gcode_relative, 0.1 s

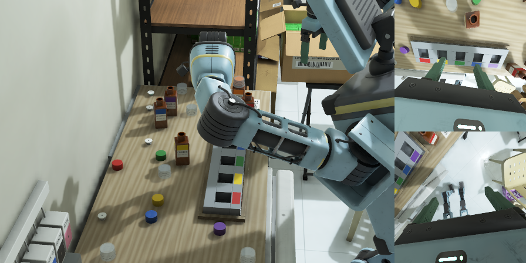R 398 -169 283, 0 0 -100, 0 -100 0, 110. L 510 208 213, -1 0 -100, 37 -93 0, 67. Base. Camera -324 1384 1102, 50 -67 -55, -80 -60 -1

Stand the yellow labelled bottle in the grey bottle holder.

T2 G91 G1 X22.0 Y5.3 Z-11.6 A0.1 B0.0 C4.2 S62.8
